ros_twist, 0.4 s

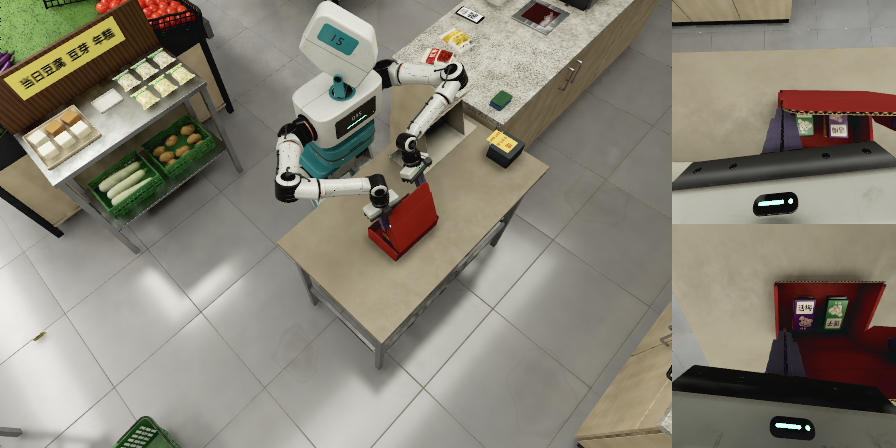R 490 -164 173, 16 3 -99, 11 99 5, 2. L 493 48 177, 46 3 -89, 18 -98 6, 2. Base. Camera 1043 -735 1664, -41 26 -88, 64 76 -8

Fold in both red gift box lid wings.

right_twist: {linear: {x: -0.071, y: -0.003, z: -0.088}, angular: {x: 0.02, y: -0.90, z: 0.03}}
right_gripper: {position: 0.000}
left_twist: {linear: {x: -0.077, y: -0.002, z: -0.078}, angular: {x: 0.04, y: -0.91, z: -0.02}}
left_gripper: {position: 0.000}
cmd_vel: {linear: {x: 0.000, y: 0.000}, angular: {z: 0.000}}
